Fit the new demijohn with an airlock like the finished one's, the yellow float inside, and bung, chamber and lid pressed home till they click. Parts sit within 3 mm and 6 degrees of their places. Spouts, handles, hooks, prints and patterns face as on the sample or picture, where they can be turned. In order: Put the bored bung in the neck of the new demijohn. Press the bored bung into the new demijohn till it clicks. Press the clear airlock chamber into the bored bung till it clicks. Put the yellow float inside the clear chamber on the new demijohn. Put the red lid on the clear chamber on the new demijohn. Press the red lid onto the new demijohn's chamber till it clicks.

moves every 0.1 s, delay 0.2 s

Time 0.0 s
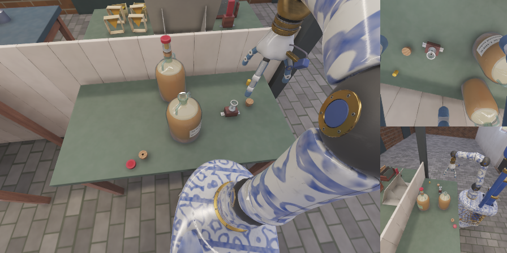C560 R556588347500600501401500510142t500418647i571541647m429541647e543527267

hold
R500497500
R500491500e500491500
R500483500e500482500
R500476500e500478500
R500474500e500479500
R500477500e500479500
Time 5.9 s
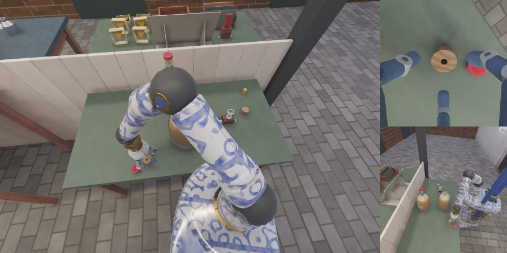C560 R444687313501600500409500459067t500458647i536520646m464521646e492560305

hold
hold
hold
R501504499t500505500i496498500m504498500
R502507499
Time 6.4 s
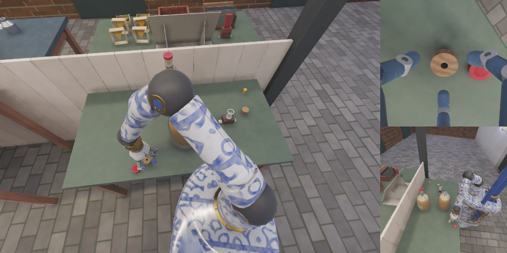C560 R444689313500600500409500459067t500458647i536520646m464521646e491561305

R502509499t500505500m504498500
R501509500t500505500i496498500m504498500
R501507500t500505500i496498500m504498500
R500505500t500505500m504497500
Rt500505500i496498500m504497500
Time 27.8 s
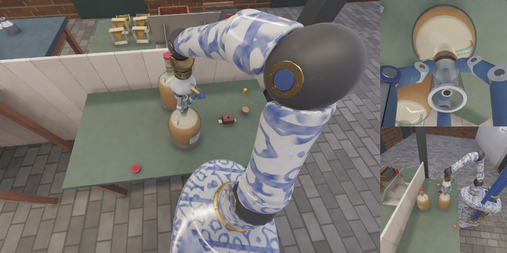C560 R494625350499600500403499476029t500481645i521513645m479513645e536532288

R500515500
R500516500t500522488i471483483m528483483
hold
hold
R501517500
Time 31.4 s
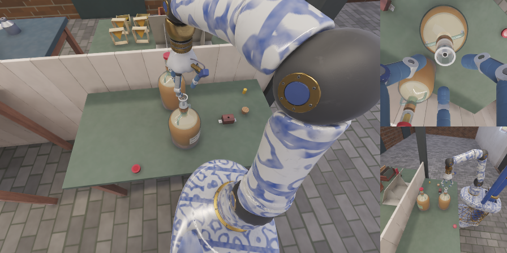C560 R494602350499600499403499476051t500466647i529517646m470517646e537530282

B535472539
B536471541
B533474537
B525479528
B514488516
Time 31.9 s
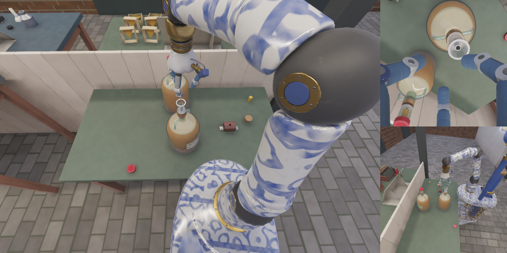C560 R494602350499600499403499476051t500466647i529517646m470517646e537530282

R499500499
hold
hold
hold
hold
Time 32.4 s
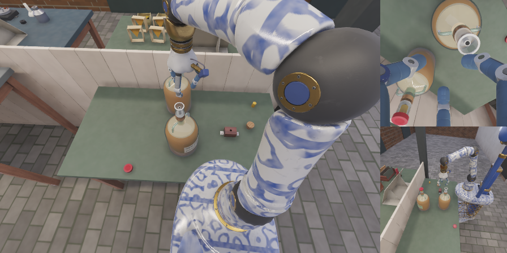C560 R494602350499600499403499476051t500466647i529517646m470517646e537530282

hold
hold
R507503504
R515506508
R526510513500501500500
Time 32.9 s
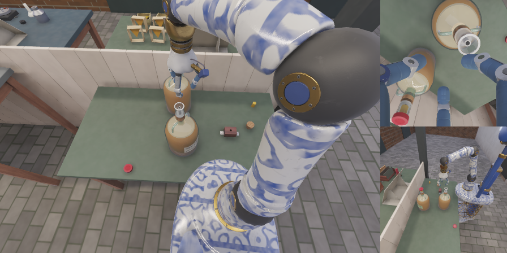C560 R494602350499600499403499475051t500466647i529517646m470517646e537530282

R534513517500502500500
R540517521500502500500
R543521523500502500500
R545524523500502500500
R544525522501502499500
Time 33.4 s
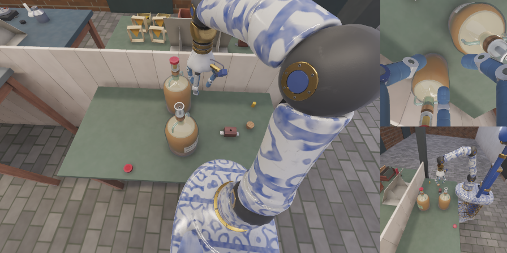C560 R511609359499600499402499478051t500466647i529517646m470517646e540530285

R542527522501503499500
R541529521501503499500
R541531521501503500500
R540532520500504500500
R539534519500504499500
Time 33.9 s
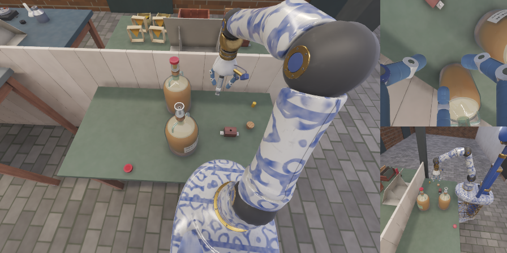C560 R537626373499600499401499483051t500466647i529517646m470517646e548536298

R538535519501503499500
R538534519501503500500
R538535519501504499500
R538535519501504499500
R538534520501503499500
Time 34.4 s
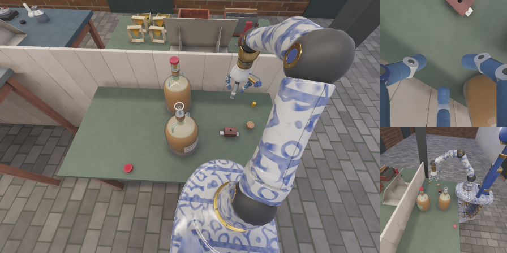C560 R556643382499600499401499489051t500466647i529517646m470517646e555544309

R539533520501503500500
R538534520501503500500
R539533520501503499500
R539533521501503499500
R538533520
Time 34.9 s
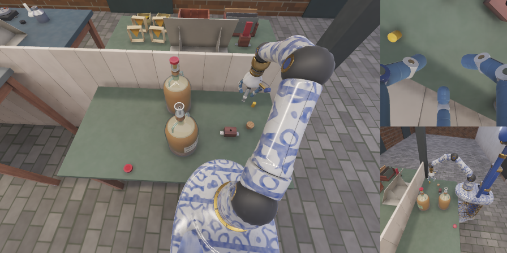C560 R579663394499600499400499496051t500466647i529517646m470517646e568563324

R537534520501502499500
R534534519501503499500
R528533515
R519527511501501500500
R510519507501501500500
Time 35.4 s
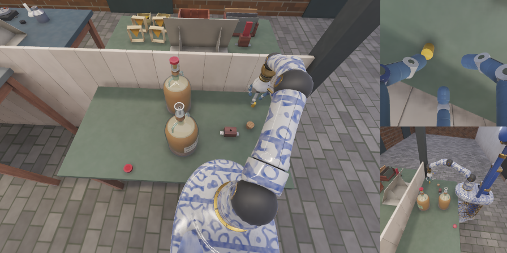C560 R598682404500600499400500500051t500466647i529517646m470517646e576589333

R504510504
hold
hold
hold
hold
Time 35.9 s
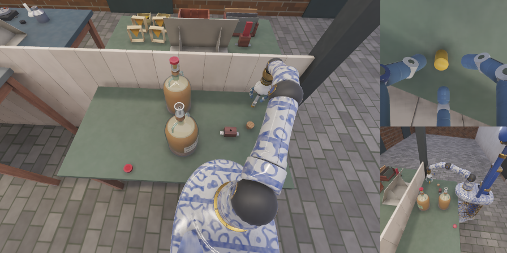C560 R601687406500600500400500501051t500466647i529517646m470517646e577596334

hold
R500499500
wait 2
R501504501t500503500i498499500m502499500
R502508502t500505500i496498500m504498500
R502511502t500505500
R502511501t500505500i497498500m504498500
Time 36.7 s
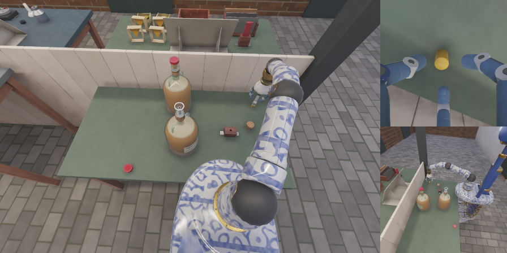C560 R601687407500600500400500501051t500467647i529517646m471517646e577597335

R501508500t500505500i497498500m504498500
R500506500t500505500i497498500m504498500
Rt500505500i497498500m504498500
Rt500505500i497498500m504498500
Rt500505500i497498500m504498500
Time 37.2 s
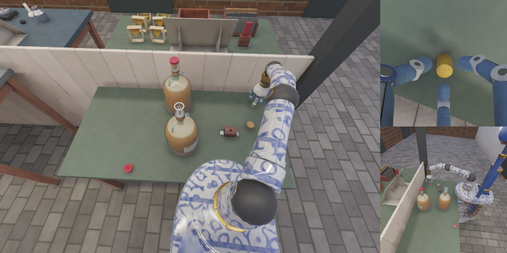C560 R602693407500600500400500501036t500476647i524514646m477514646e577602335

Rt500505500i497498500m504497500
Rt500505500i497498500m504497500
Rt500505500i497498500m504497500
Rt500505500i496498500m504498500
Rt500505500i496498500m504498500
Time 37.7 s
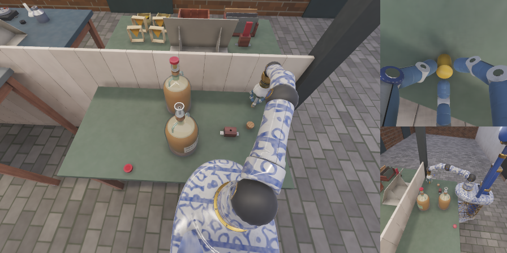C560 R602693407500600500400500501023t500483647i520511646m482510647e577602335

Rt500505500i496498500m504498500
Rt500502499i498498499m503498499
Rt500505497i493496496m507496496
Rt500508495i489493494m511493493
hold
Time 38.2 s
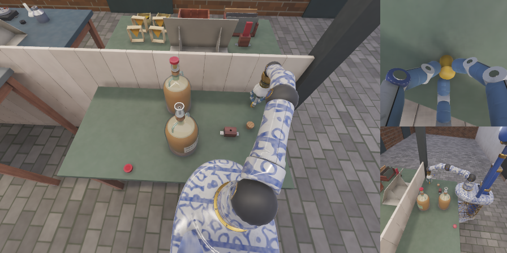C560 R602693407500600500400500501017t500487647i518510647m485508647e577602335

Rm510495495
R500496500
R499488499
R495478497
R488470492
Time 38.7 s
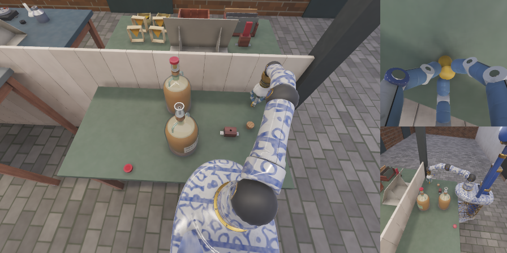C560 R602690407500600500400500501016t500488646i517510646m486508646e577600335

R480464488
R474460484
R469460481
R467461480
R465463480
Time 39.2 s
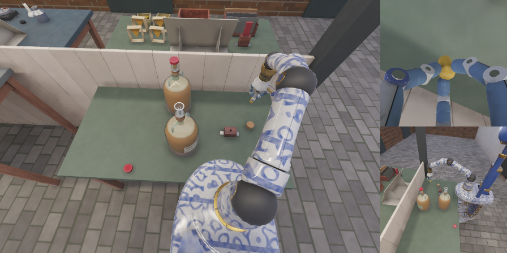C560 R592674401500600501400500501016t500488646i517510646m486508646e574580331

R465464479
R464464479
R463464479
R463465478i489494494m510496495
R463466478
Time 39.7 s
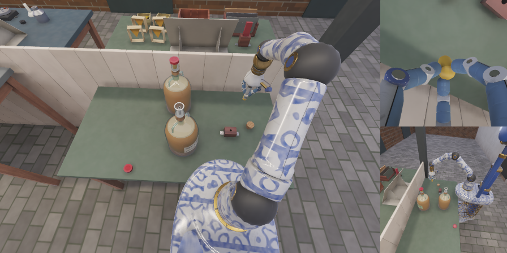C560 R573654390500600501400500501016t500488646i517510646m486508646e565556319

R463466478
R462466479
R463466479499501500500
R463466478
R462467478
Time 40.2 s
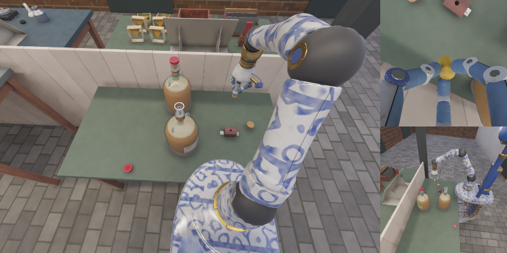C560 R551634376501600501400501501016t500488646i517510646m486508646e552539302

R461467478
R462467479
R462467478
R462468478500500501500
R461468478
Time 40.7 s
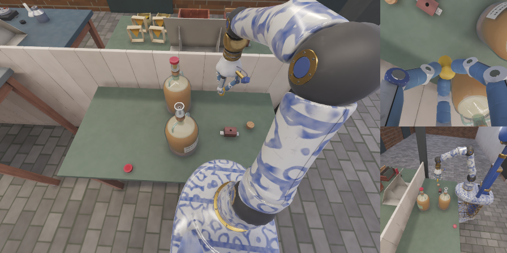C560 R533618365501600500400501502016t500488646i517510646m486508646e546532290

R461468478
R460468478
R460469478
R460471477
R461475478
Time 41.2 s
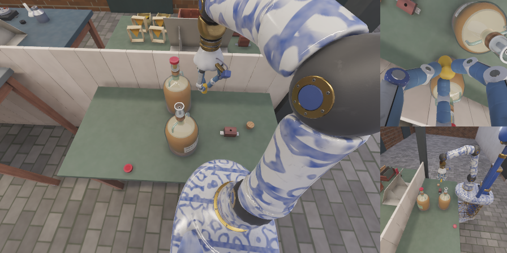C560 R512601353500600501400500502015t500488646i517510646m486508646e540528278

R462479479
R469488482
R478498487
R487502492
R495502497
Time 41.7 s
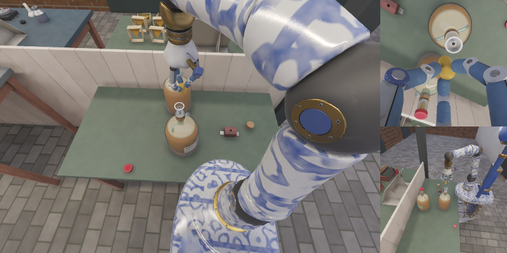C560 R493591341500600501400500502015t500488646i517510646m486508646e537528273

hold
hold
Rt501506497i488494495m510497496
hold
hold
hold
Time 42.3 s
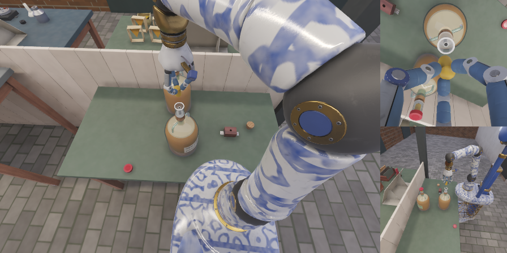C560 R491591340500600500400500502016t500488646i517510646m486508646e536528273

hold
R501506499497500502500t500503499i498498499m503496498
R502512498494500504500t500496503i506503504m495500503
R502514498494500504500t500499503i503502504m497499503
R501513499496500503500t500500502m498500503
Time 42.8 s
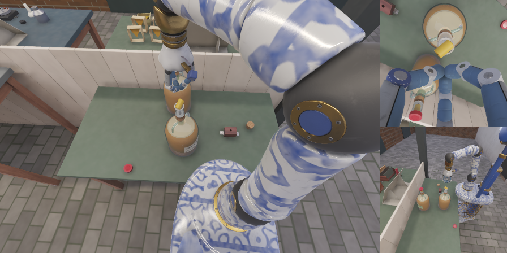C560 R491593340498600497400498502000t500493644i508505642m494505643e537528274

R500511499t500503501i499499502m501499502
R500507500t500504501i497498501m503498501
R500503500t500504500i496497500m504498500
Ri495497500m505497500
Rt500502499i495497499m505497499
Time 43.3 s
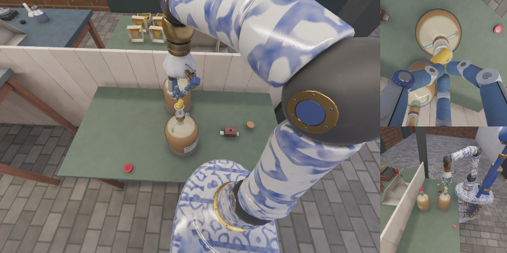C560 R491599339495600492400495502003t500493647i511506647m491505647e537528275

R500500499502500499500t500494499i502501499m497501499
R499500499505500497500t500488499i507504499m492504498
R498499498508500496500t500485499i512507499m487507498
R498499497510500494500t500482500i516509500m484509500
R498500496511499493500t500485500i514508500m485508500
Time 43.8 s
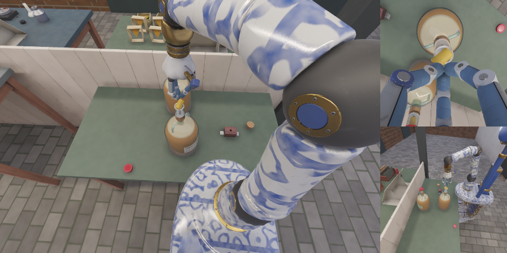C560 R491599339497600496400497502005t500489647i509505646m491505647e536528274

R497501497512499493500
R498501497513500492500t500495500m495503500
R498501496515500491500
R497502495516500491500
R497502495516500490500
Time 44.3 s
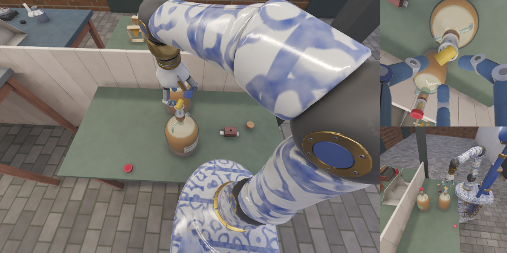C560 R490599338509598517400509502045t500469647i526515646m473515646e536527266

R497502496515499490500
R497502496515499491500
R497503496516500491500
R497503496516500491500
R497503496515499491500
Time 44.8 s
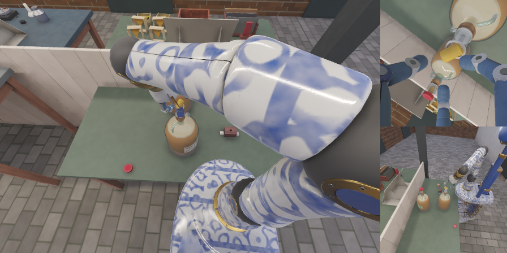C560 R489600336525586544403525506046t500468647i527515646m473515646e535527260

R497503496514499491500
R497503497513500492500
R498503498512500493500
R498503498510500494500
R499503498508500495500
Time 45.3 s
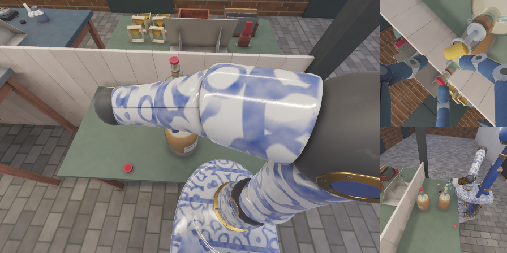C560 R488602335538564567409538515046t500468647i527515646m473515646e532527266

R499502499506500496500
hold
hold
hold
Ri504502501
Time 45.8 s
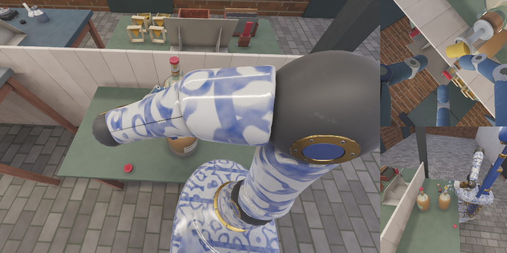C560 R487602335542553574411542519046t500468647i527515646m473515646e529528271

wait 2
Ri504502501
Ri504502501
Ri504502501
Ri504502501
Ri504502500
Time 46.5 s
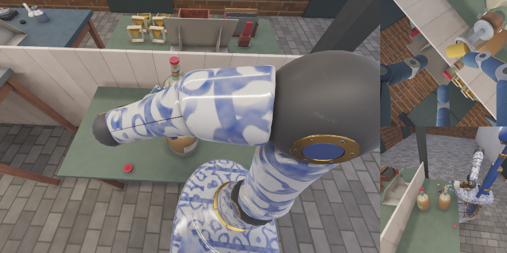C560 R487602335542553574412542519051t500468647i533519648m473515646e529528271

Ri503502500
Ri503503500
Ri503503500
Ri504502500
Ri504502500
R500502499i504502500
R500505499i504502500
R500507499i504502500
R500508500i504502500
